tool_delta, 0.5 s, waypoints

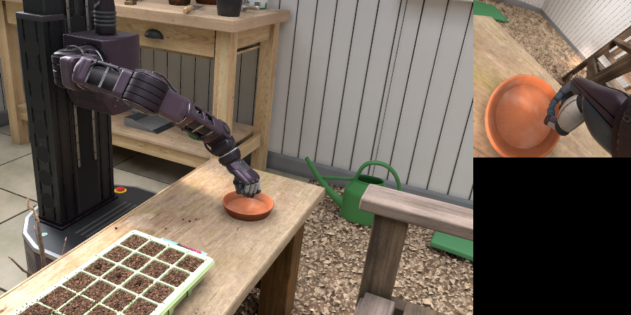R 67 624 1181, 0 100 0, 91 0 -41, 0, tips 14 33 91, 16 44 92, 5 36 57, -8 34 50, -18 34 46. Camera 675, 2 39 92, 100 -6 0

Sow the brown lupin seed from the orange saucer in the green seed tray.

R309476455500501559500t500503499i500498499m500500500r500500500l500500500
